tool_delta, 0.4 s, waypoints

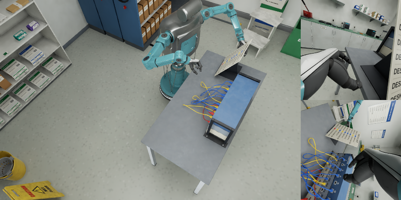R 265 1336 1059, 40 76 -51, 79 -1 61, 14, tips 15 26 124, 15 68 126, 6 44 74. L 779 1663 1518, -46 53 -71, -84 -1 54, 46, tips 15 -5 124, 15 -88 125, 6 -43 74. Base. Camera 2526, -7 85 52, 100 9 0

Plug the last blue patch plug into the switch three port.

Rt500500500i500500500m500500500 L498500526499498503501t500500500i500500500m500500499
